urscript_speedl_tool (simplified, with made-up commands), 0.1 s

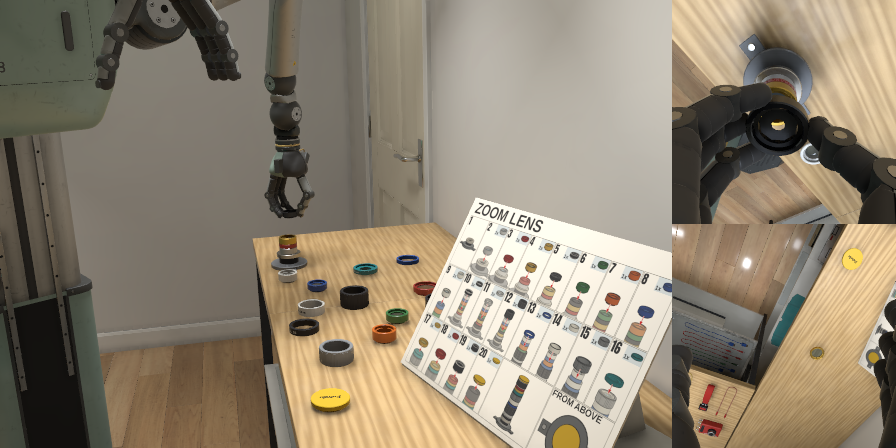R -196 15 831, 0 100 0, 77 0 64, 126, tips 0 -75 145, 23 74 147, 0 74 147, -23 74 147. L -125 374 1664, 0 100 0, 87 0 -48, 36, tips 0 23 144, 23 -17 145, 0 -31 147, -23 -20 146. Base. Camera 1363, -1 24 97, 100 5 0

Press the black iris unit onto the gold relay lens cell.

right: speedl(in_tool([0.000, 0.000, 0.000, 0.00, 0.00, 0.00]), a=5)
right: rq_move(0)
right: set_thumb([0.000, 0.000, 0.000])
right: set_index([0.000, 0.000, 0.000])
right: set_middle([0.000, 0.000, 0.000])
right: set_ring([0.000, 0.000, 0.000])
left: speedl(in_tool([0.000, 0.000, 0.000, 0.00, 0.00, 0.00]), a=5)
left: rq_move(212)
left: set_thumb([0.000, 0.000, 0.000])
left: set_index([0.000, 0.000, 0.000])
left: set_middle([0.000, 0.000, 0.000])
left: set_ring([0.000, 0.000, 0.000])
set_base([0.021, -0.155, 0.01])
